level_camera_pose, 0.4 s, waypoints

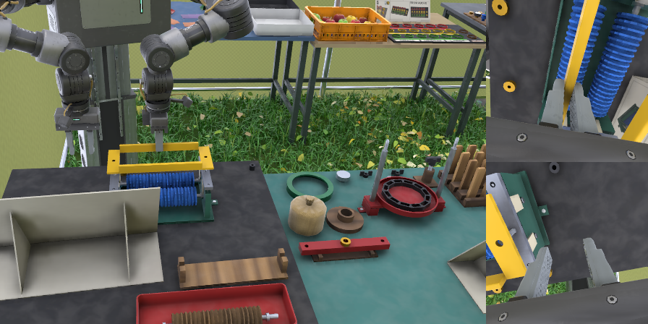R -396 760 1199, 0 100 0, -99 0 -17, 40. L -190 775 1269, 0 100 1, 18 1 -98, 9. Base. Camera 957, 4 54 84, 100 -7 0
R401690550500600500401500483040 L452694567500600501518501402009 B500500500

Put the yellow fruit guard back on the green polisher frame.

L452695567501600500518500402000
